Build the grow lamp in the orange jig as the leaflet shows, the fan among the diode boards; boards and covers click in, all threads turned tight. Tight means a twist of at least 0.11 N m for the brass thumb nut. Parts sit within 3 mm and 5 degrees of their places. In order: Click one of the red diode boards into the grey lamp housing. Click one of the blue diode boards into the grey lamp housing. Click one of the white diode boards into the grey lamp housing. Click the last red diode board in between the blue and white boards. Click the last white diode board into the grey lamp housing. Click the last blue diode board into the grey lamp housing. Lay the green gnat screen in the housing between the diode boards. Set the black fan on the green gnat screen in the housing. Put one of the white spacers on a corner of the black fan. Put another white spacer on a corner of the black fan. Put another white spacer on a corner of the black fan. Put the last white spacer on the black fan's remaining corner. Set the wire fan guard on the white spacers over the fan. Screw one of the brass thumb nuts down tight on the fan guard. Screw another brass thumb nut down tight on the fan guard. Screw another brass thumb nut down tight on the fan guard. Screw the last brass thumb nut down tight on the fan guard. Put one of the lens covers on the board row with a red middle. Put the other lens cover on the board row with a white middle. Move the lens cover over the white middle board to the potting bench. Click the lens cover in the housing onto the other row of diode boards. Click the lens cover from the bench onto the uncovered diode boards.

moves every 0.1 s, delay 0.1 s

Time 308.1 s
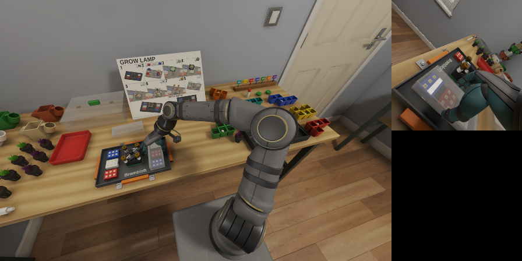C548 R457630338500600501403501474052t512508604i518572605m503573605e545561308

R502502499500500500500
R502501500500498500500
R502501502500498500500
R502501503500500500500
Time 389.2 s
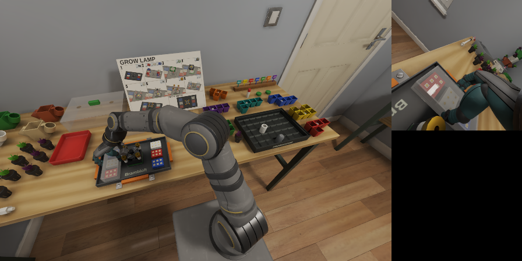C548 R414631326499600500404499473052t512506604i517570605m503570604e506562304

R501496501
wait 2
R501499501t503530495i500482498m500490499
R501501501t501510500i500494500m500497500
Rt500499500i500501500m500501500
R501500501m500501500
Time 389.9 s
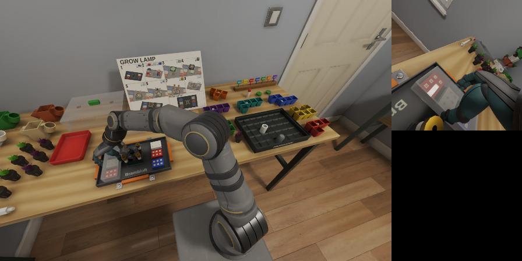C548 R414631326500600499404499473053t512505604i518570605m503571605e506562303

R501499501t500499500i500502500m500502500
R501496501t500498500i500502500m500502500
R501485500t500494500i500505500m500506500
R501470501500501500500t500491500i500510500m500511500
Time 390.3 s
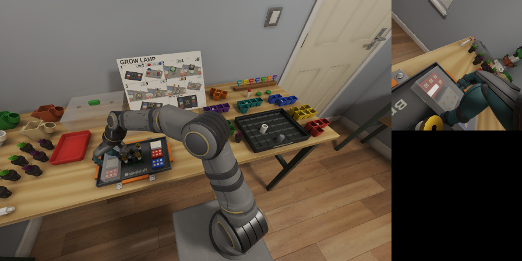C548 R414630326500600499404500473058t512502604i518573605m503573605e506561303

R501455505499505500500t500493500i500510500
R501448510500509500500t500497500i500506500m500505500
R501457516500515500500
R502472520500519500500
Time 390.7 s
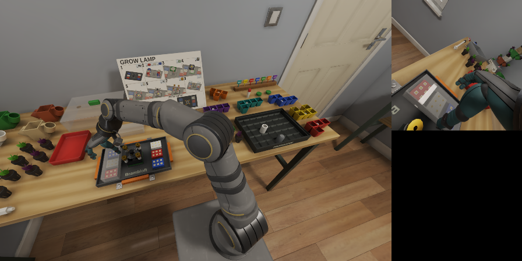C548 R414614328500600499402500480076t512495604i518583605m503583605e508558299

R502487523500521500500
R502495524500522500500t501501500
R501499525500522500500
R501499524500523500500
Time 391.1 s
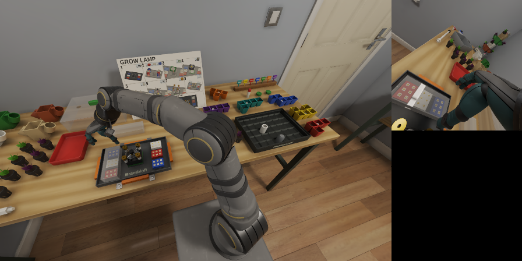C548 R415609337500600499400500507075t512496604i518583605m503583605e507558297

R502500524500522500500
R502500523501522500500
R502500524501522500500
R502499524501523500500
